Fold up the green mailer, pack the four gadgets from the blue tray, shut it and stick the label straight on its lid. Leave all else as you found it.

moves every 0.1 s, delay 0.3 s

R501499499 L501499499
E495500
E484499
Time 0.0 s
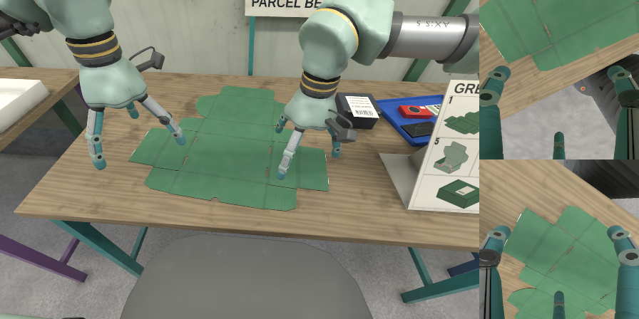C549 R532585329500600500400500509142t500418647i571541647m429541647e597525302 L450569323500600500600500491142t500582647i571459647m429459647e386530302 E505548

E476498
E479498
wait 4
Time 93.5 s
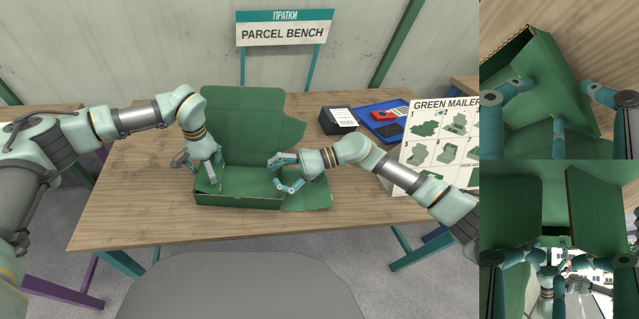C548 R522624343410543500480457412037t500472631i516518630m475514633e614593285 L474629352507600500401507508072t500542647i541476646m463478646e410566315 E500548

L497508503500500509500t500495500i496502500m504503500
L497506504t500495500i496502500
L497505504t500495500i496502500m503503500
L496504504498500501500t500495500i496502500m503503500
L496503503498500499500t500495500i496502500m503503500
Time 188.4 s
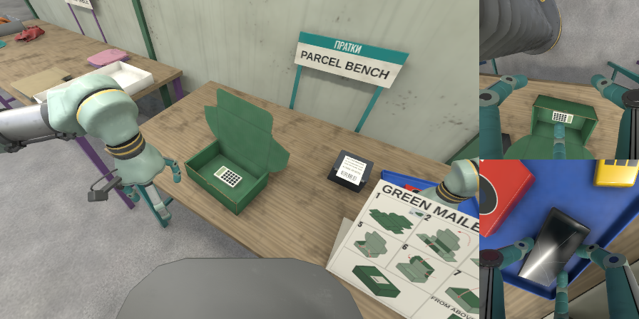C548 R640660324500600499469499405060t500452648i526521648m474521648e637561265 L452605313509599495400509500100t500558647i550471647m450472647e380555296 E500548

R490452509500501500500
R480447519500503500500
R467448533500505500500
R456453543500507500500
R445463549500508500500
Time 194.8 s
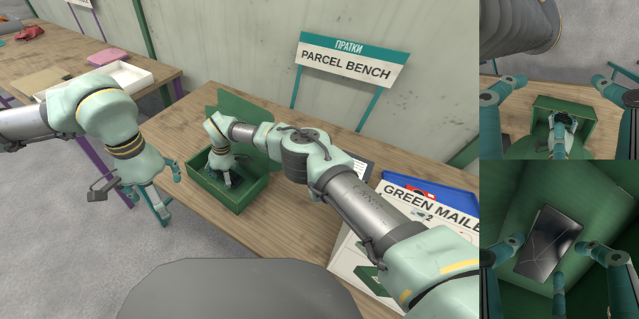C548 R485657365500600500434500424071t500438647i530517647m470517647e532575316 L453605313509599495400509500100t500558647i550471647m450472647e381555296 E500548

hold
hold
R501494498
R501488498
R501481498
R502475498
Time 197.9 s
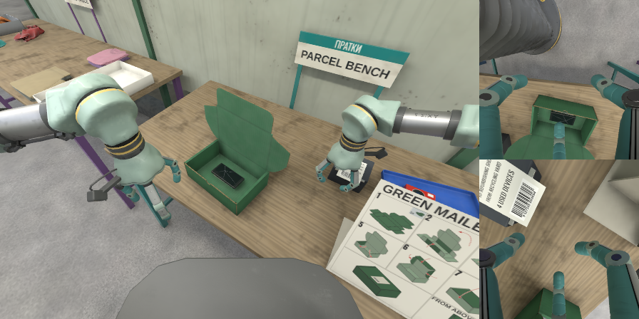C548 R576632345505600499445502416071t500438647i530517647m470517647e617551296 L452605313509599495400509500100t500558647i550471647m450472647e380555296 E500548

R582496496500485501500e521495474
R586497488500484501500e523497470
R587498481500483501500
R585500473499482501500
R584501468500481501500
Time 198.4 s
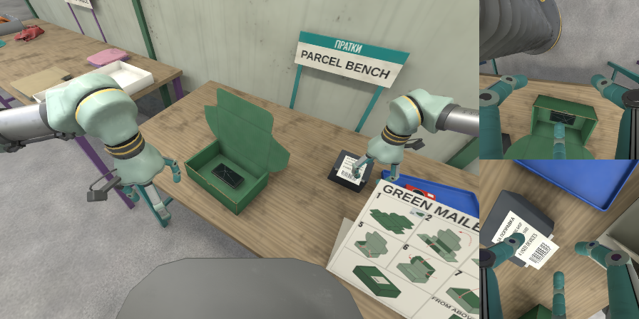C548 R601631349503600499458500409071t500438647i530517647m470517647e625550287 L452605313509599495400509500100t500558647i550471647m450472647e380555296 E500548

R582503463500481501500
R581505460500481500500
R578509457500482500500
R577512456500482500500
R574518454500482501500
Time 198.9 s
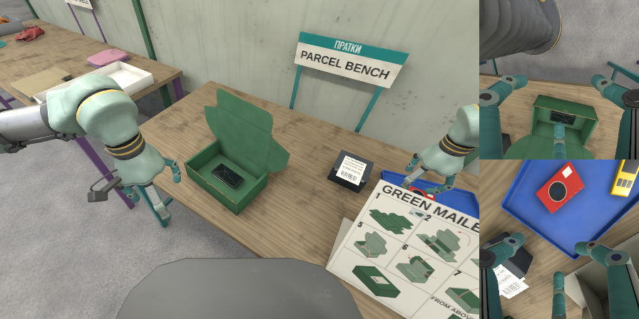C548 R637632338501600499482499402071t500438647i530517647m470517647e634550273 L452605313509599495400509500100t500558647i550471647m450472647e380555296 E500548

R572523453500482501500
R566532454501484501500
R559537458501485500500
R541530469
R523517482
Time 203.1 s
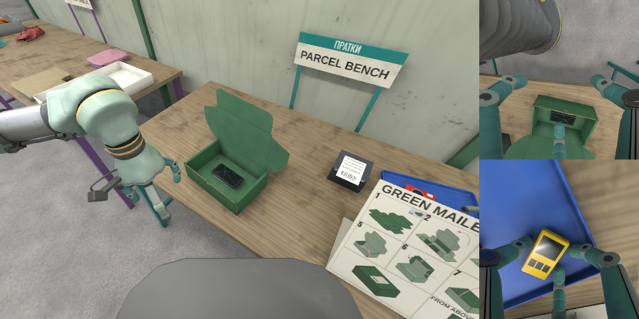C548 R679660311500600500516500401047t500454647i521512647m479512647e636568265 L452605313509599495400509500100t500558647i550471647m450472647e380555296 E500548

Ri500497499m499497499
Ri500492499m499493498
Ri499488499m500489498
Ri498486499m500487498
hold
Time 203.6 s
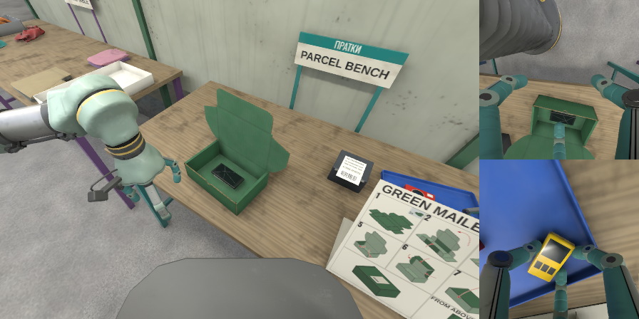C548 R679660311500600501516501401045t500463650i522517647m479516647e636568265 L452605313509599495400509500100t500558647i550471647m450472647e380555296 E500548

hold
hold
R499496499
R499491499
R499484499
R499478499
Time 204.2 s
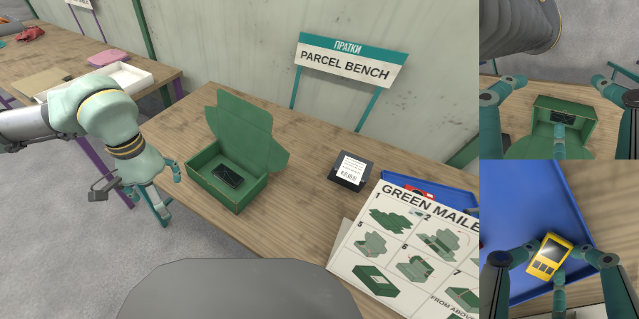C548 R679660311500600501516501401044t500461650i521514648m478513647e636568265 L452605313509599495400509500100t500558647i550471647m450472647e380555296 E500548

R498469499
R496461500500501500500
R485454509500504500500
R472450519500507500500
R455453532500511500500e502474499 L499499499
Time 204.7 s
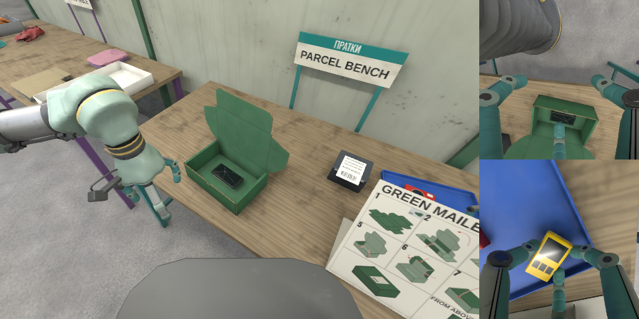C548 R679655311500600500516500401044t500460650i521513648m478512647e637564263 L452605313509599495400509500100t500558647i550471647m450472647e380555296 E500548

R442458540500514500500
R433466545500516500500
R427473547500517500500
R424479547500518500500
R422484545500518500500
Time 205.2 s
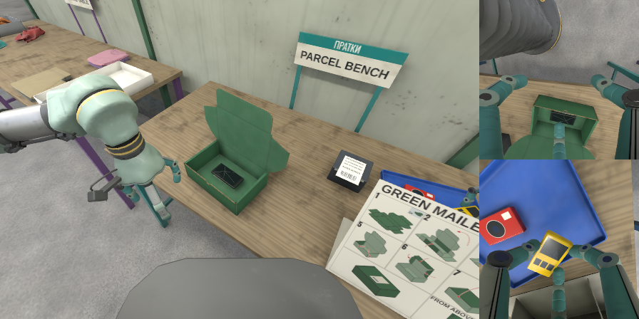C548 R671640317500600500509500400044t500460650i521513648m478512647e640554259 L452605313509599495400509500100t500558647i550471647m450472647e380555296 E500548

R419487543500518500500
R418489540501518501500e479493541
R416491536501518501500
R414493532501518501500
R412494525500517500500
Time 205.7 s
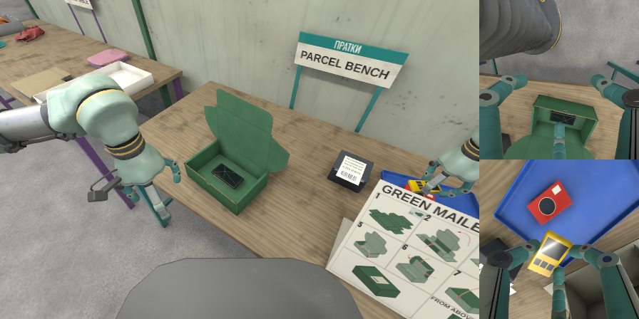C548 R643631335500600500486500401044t500460650i521513648m478512647e636551269 L452605313509599495400509500100t500558647i550471647m450472647e380555296 E500548

R410495518500516500500
R410495508501515500500
R411496498501514501500
R413497488501512501500
R415498479500511501500e477498525
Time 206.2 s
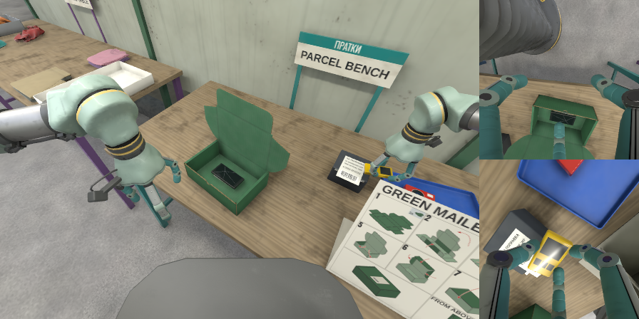C548 R612629349500600500464500407044t500460650i521513648m478512647e627549284 L452605313509599495400509500100t500558647i550471647m450472647e380555296 E500548

R417498472500509501500e475498526
R418498467501508500500e474500526
R417498464501507500500
R416499464
R416501469500505501500
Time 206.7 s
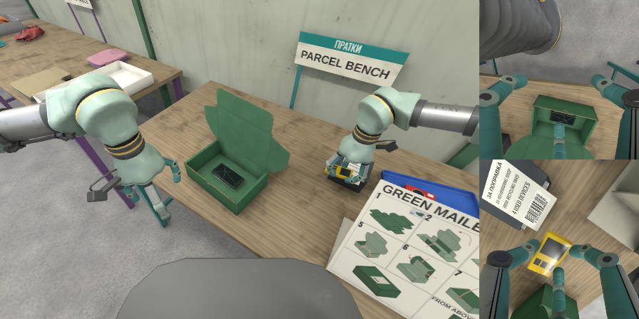C548 R575627346500600501448501415044t500460650i521513648m478512647e619548294 L452605313509599495400509500100t500558647i550471647m450472647e380555296 E500548

R417502477500504501500
R421502489500504501500
R427503501500504501500
R434503511
R437504519500503501500
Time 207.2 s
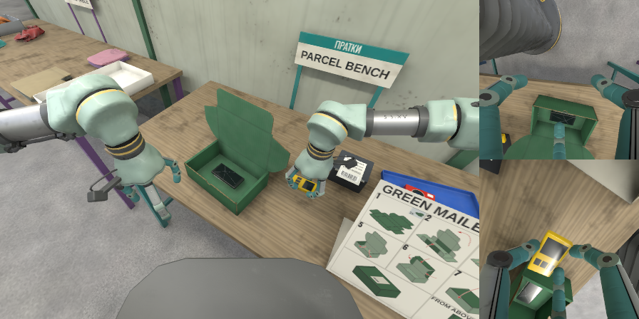C548 R544628334500600502442502419044t500460650i521513648m478512647e606550306 L452605313509599495400509500100t500558647i550471647m450472647e380555296 E500548

R438504528500503500500
R437506535500504500500
R437507544500504500500
R438509549500504501500
R442513550499503501500
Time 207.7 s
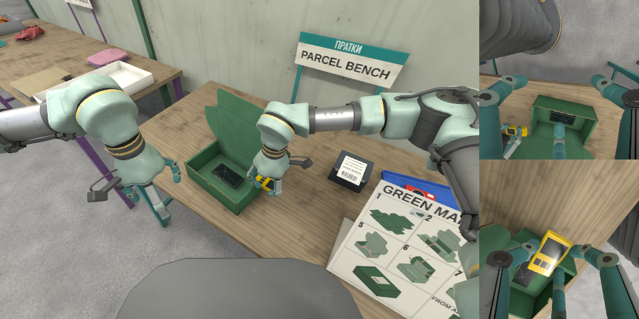C548 R518630338500600502438501421044t500460650i521513648m478512647e583554317 L453605313509599495400509500100t500558647i550471647m450472647e381555296 E500548

R448518548
R460530540500501500500
R472542529500501500500
R486544517
R495538508
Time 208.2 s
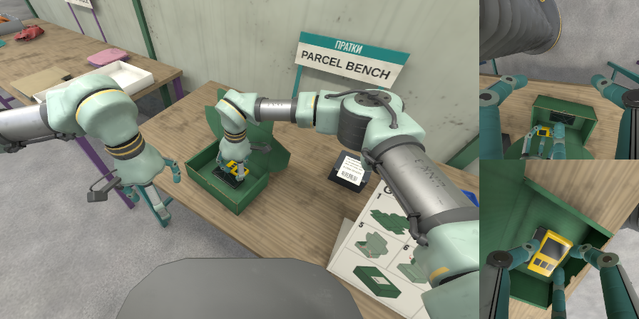C548 R494634356500600500435500424044t500460650i521513648m478512647e554559322 L453605313509599495400509500100t500558647i550471647m450472647e381555296 E500548

R500528502
R502521500
R501516498
R501512499
R501507498
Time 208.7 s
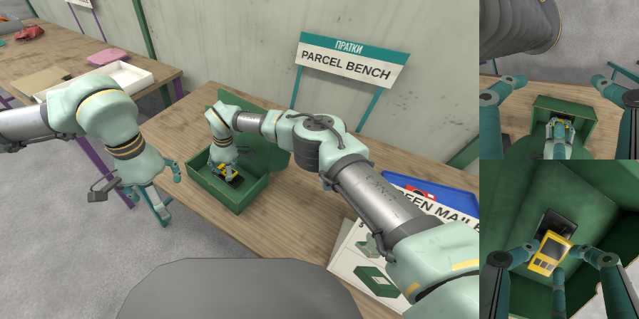C548 R487648364500600499434499425044t500460650i521513648m478512647e537570318 L453605313509599495400509500100t500558647i550471647m450472647e381555296 E500548

hold
Ri500500497m501501500
Ri501501498m502501501
Ri502501498
Ri500497498m502497501
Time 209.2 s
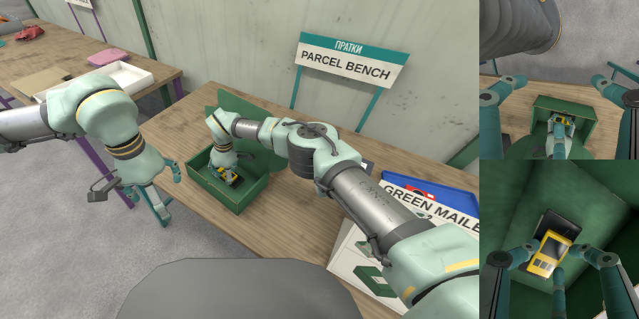C548 R487654365500600500434500425044t500460650i521512648m478512646e535573318 L453605313509599495400509500100t500558647i550471647m450472647e381555296 E500548

Rt500499499i502499498m498499501
Rt500480500i503499499m494500500
Rt500478500i505500501m491501499
Rt500478499i504502503m493502499
Rt500478497i501501502m498500500
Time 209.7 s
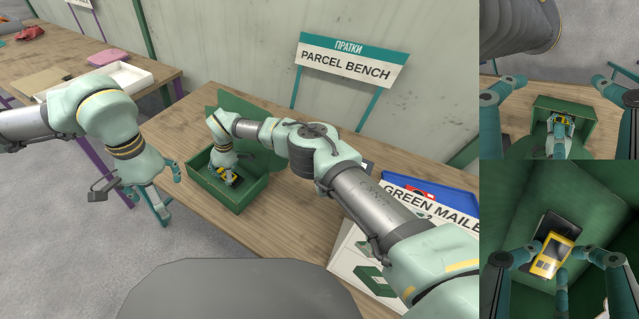C548 R487654365500600500434500425046t500462650i523516644m479517648e536573318 L453605313509599495400509500100t500558647i550471647m450472647e381555296 E500548

Rt500482496i499500501m502498500
Rt500491498i499499500
Rt500499499i499499500
Rt500502500
Rt500502500i500499500m500499500
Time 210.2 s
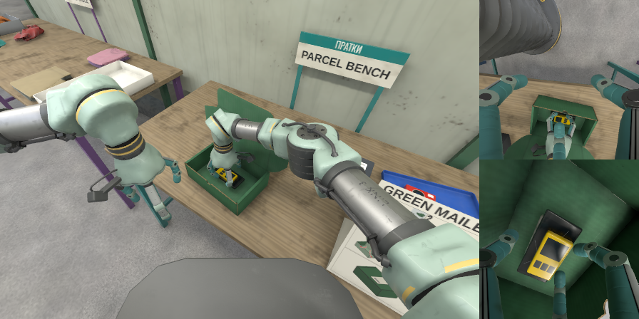C548 R487654364500600500434500425074t500427647i526516647m473517647e535573317 L453605313509599495400509500100t500558647i550471647m450472647e381555296 E500548

hold
hold
hold
hold
R503498498
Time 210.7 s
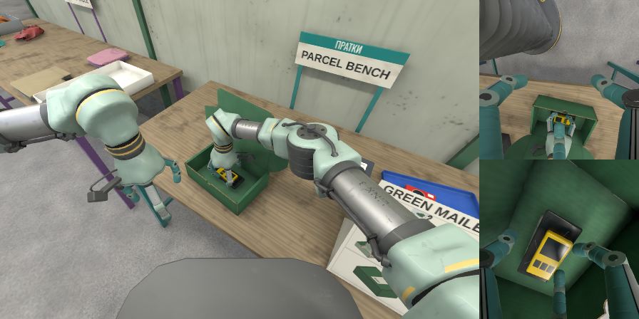C548 R487654365500600500434500425072t500428647i526515647m474516647e535573317 L453605313509599495400509500100t500558647i550471647m450472647e381555296 E500548

R504498498
hold
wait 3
R501492498
R501484498
R501472498
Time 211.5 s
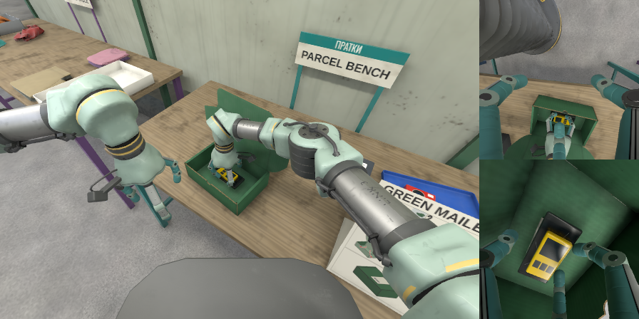C548 R488654365500600500434500425072t500429647i526515647m474515647e536573318 L453605313509599495400509500100t500558647i550471647m450472647e381555296 E500548

R503464496
R508463489
R514468479499500499500
R523474468498500499500
R529479461
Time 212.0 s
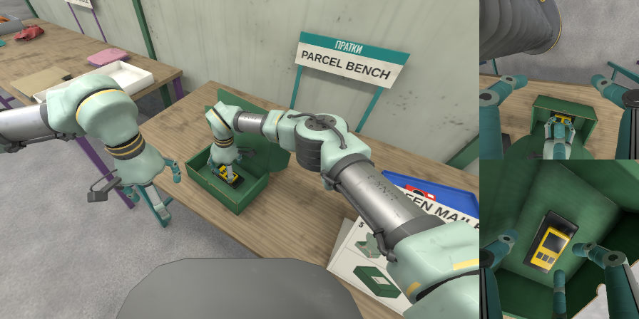C548 R488647364500600500434500425072t500429647i526515647m474515647e538569319 L453605313509599495400509500100t500558647i550471647m450472647e381555296 E500548

R536482456497500499500
R541484453
R545486453498499499500
R549488454499498500500
R552490456499497500500
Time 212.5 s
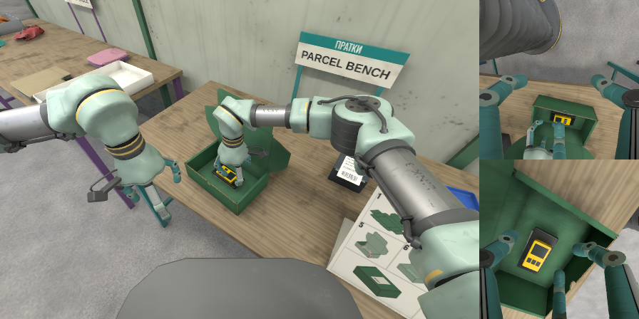C548 R495638354501600499434500425072t500429647i526515647m474515647e555561321 L453605313509599495400509500100t500558647i550471647m450472647e381555296 E500548

R556492459499497500500
R559493466499497500500
R562495472499497500500
R567495482500497500500
R572495491500497500500
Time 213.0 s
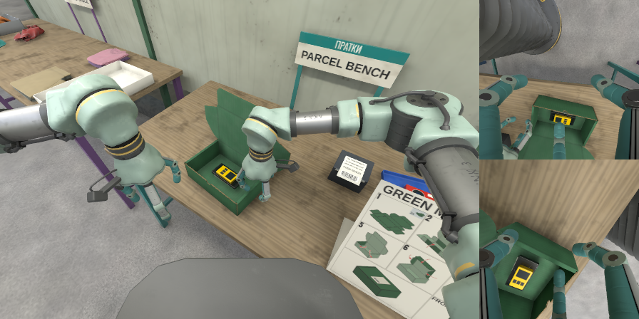C548 R515634336501600497436499423072t500429647i526515647m474515647e577557319 L453605313509599495400509500100t500558647i550471647m450472647e381555296 E500548

R577494504500497500500
R580494515500497500500
R581494524500497500500e546488467 Le501501501
R580495531501497500500e539489469
R577494534e529489475
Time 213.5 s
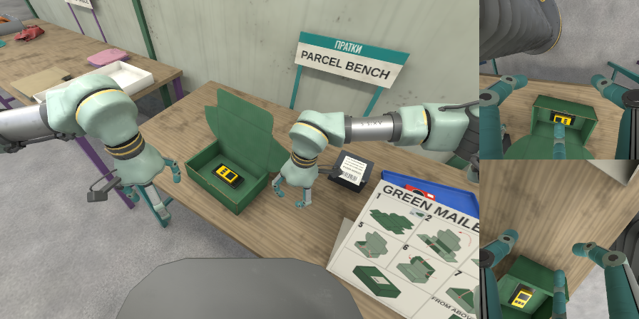C548 R541632332501600497439499421072t500429647i526515647m474515647e601554309 L452605313509599495400509500100t500558647i550471647m450472647e380555296 E500548

R575495534501498500500
R570495532
R567496529501498500500
R568496525
R571497521
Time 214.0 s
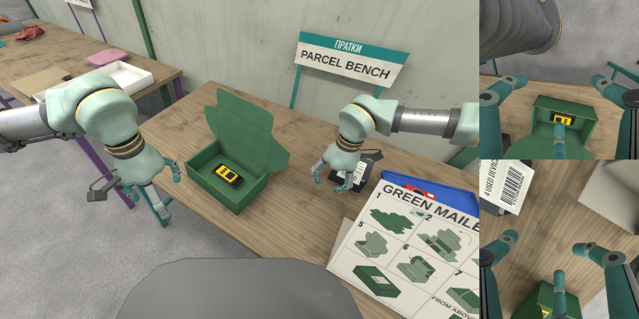C548 R571631344501600498442499419072t500429647i526515647m474515647e616549297 L452605313509599495400509500100t500558647i550471647m450472647e380555296 E500548

R577498516501499500500
R581499510501498500500
R584501503
R586503497
R585507490501498500500
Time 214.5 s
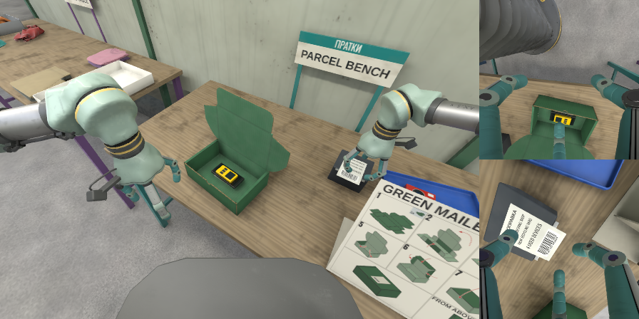C548 R598630353500600499443499418072t500429647i526515647m474515647e622549291 L452605313509599495400509500100t500558647i550471647m450472647e380555296 E500548

R584511485
R581517480
R578524477501499499500
R570535476501499499500
R560542477
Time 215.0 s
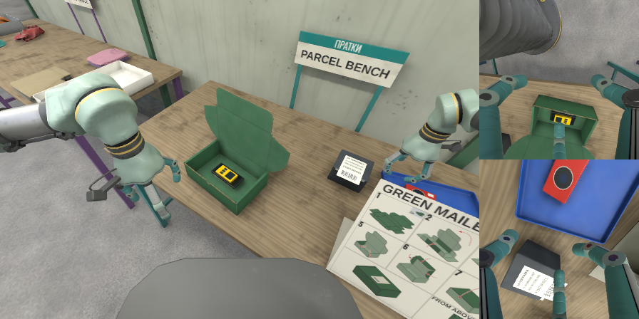C548 R630633351499600499445499416072t500429647i526515647m474515647e627552284 L452605313509599495400509500100t500558647i550471647m450472647e380555296 E500548

R541535482
R522521489
hold
hold
hold
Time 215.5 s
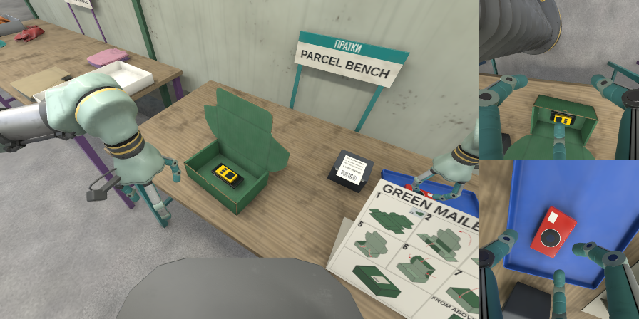C548 R654646344500600500446500416072t500429647i526515647m474515647e627561283 L452605313509599495400509500100t500558647i550471647m450472647e380555296 E500548

hold
hold
hold
R498498499
R496498499
hold
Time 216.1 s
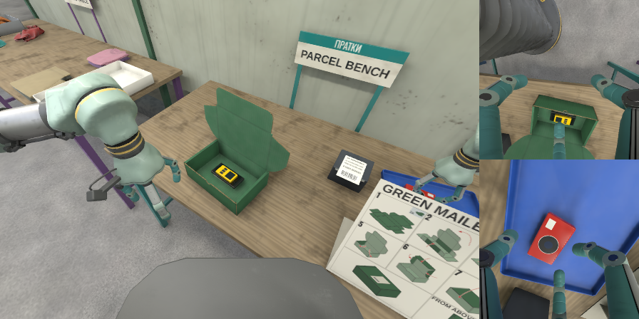C548 R656647343500600500446500416072t500429647i526515647m474515647e627563283 L452605313509599495400509500100t500558647i550471647m450472647e380555296 E500548

hold
hold
R498508496
R497519493
R497526493500501500500
R498526494
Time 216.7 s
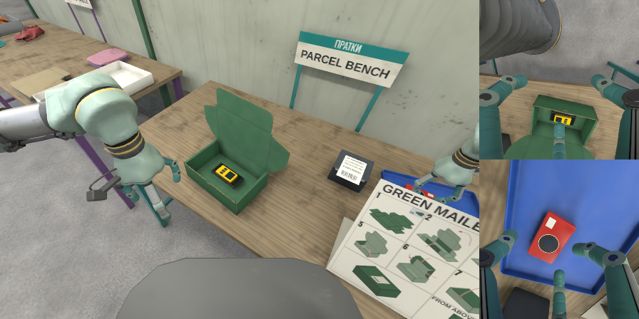C548 R655647343500600500446500416072t500429647i526515647m474515647e627563283 L452605313509599495400509500100t500558647i550471647m450472647e380555296 E500548

R499522497
R498517498
R498510499
hold
R499500498
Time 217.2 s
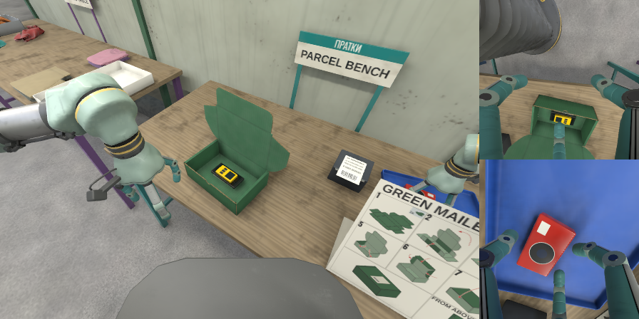C548 R655657342500600500445500416072t500429647i526515647m474515647e626568283 L452605313509599495400509500100t500558647i550471647m450472647e380555296 E500548

hold
hold
Rt500523502
Rt500526502
Rt500525501
Rt500525497
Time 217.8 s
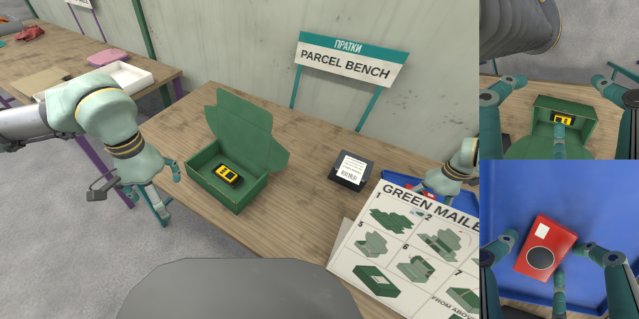C548 R655659342500600500445500416072t500429647i526515647m474515647e625571284 L452605313509599495400509500100t500558647i550471647m450472647e380555296 E500548

Rt500525496i500497499m500497499
Rt500525495i499493499m500492499
Rt500525494i499486498m500486498
Rt500525494i496485497m503485497
Ri494483496m506483496
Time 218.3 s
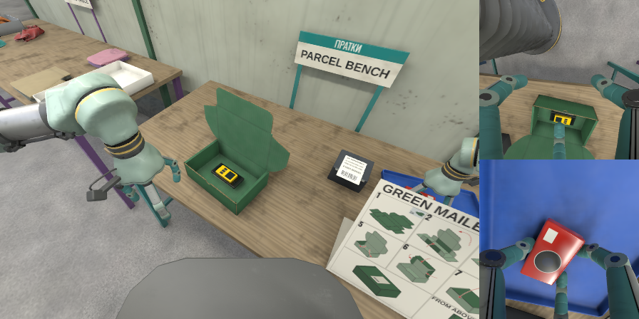C548 R655659342500600500445500416059t500454649i526521647m474521647e624571284 L452605313509599495400509500100t500558647i550471647m450472647e380555296 E500548

Ri492482496m508482496
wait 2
R498493499
R498489499
R498482499
R499477498
R499469498
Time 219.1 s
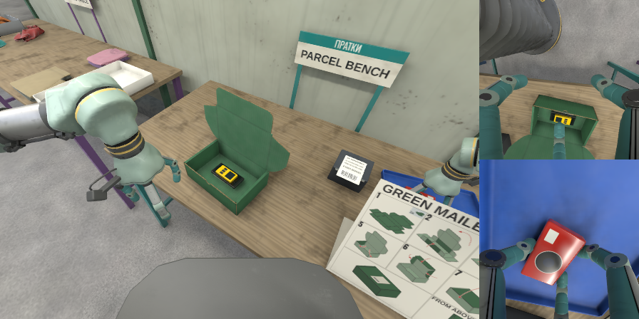C548 R655659342500600500445500416058t500455648i526521647m474521647e624571284 L452605313509599495400509500100t500558647i550471647m450472647e380555296 E500548

R496461500
R482451507
R466445514
R447447522e499467505
R433454526e493471513
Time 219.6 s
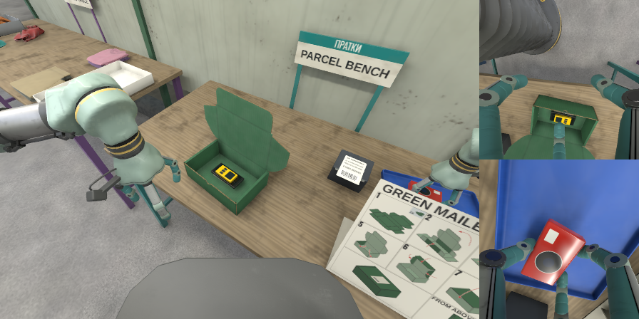C548 R654649342500600500445500416058t500455648i526521647m474521647e628565281 L452605313509599495400509500100t500558647i550471647m450472647e380555296 E500548

R423464527500501500500e488477519
R418473525e484483522
R415480521501502500500e482486524
R412485516e481490524
R411490507
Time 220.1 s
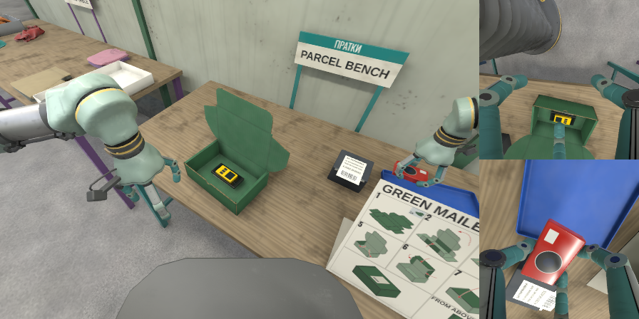C548 R636633350500600500445500416058t500455648i526521647m474521647e628553282 L452605313509599495400509500100t500558647i550471647m450472647e380555296 E500548

R410492499501501500500
R411493489501501500500
R413494480501502501500
R415495472501502501500
R418496466501502501500
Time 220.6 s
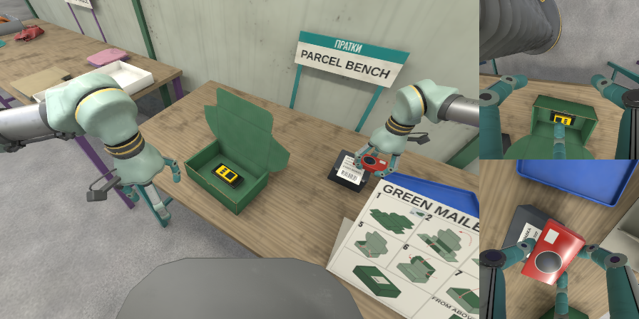C548 R601628356501600501444501417058t500455648i526521647m474521647e623548290 L452605313509599495400509500100t500558647i550471647m450472647e380555296 E500548

R419497462
R420498460501502500500
R421499460501502500500e470502527
R422499464e463503531
R425499471501502501500e458505532
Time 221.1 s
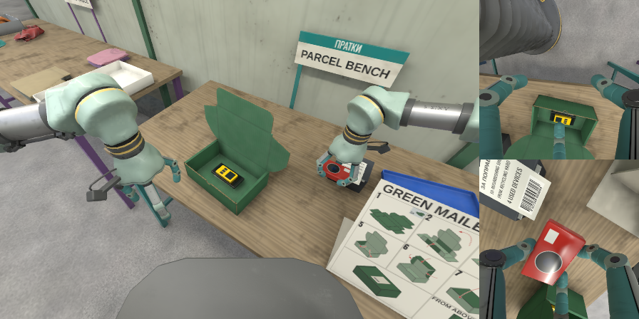C548 R572627347500600503442502419058t500455648i526521647m474521647e618548295 L452605313509599495400509500100t500558647i550471647m450472647e380555296 E500548

R427501479500502501500e451506534
R430502489500503501500
R433501499
R436501509500503501500
R439503516500503500500
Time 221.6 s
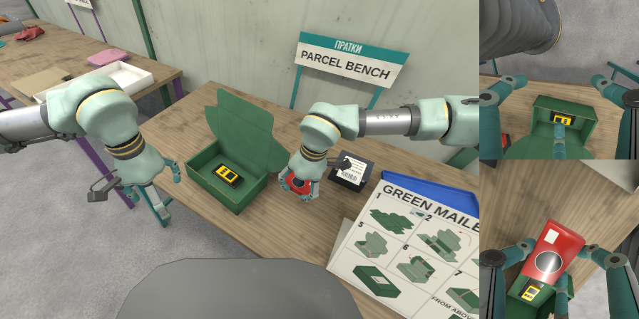C548 R542628335501600504440504420058t500455648i526521647m474521647e605549306 L452605313509599495400509500100t500558647i550471647m450472647e380556296 E500548

R438504525500503500500
R437505533500503500500
R435506542499503501500
R435507549
R440509550499502501500
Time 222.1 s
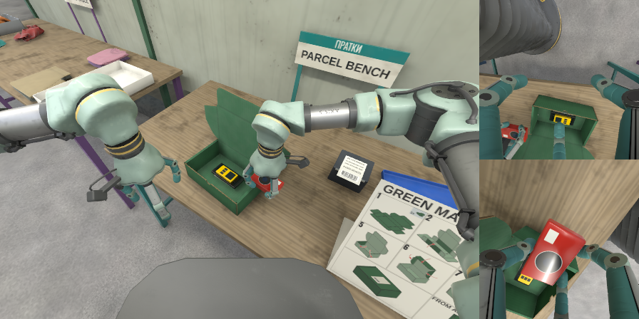C548 R515629339501600503437503423058t500455648i526521647m474521647e583552317 L453605313509599495400509500100t500558647i550471647m450472647e381555296 E500548

R447512550499502501500
R458521543
R469533536499501500500
R482538524
R492536514
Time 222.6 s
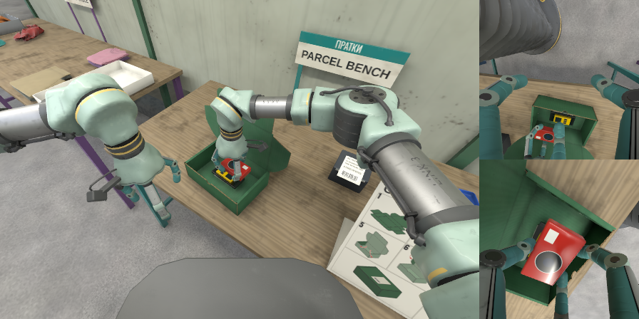C548 R494632355500600501435501424058t500455648i526521647m474521647e554557322 L453605313509599495400509500100t500558647i550471647m450472647e381555295 E500548

R498528505
R501521501
R502516499
R502512498
R502508498
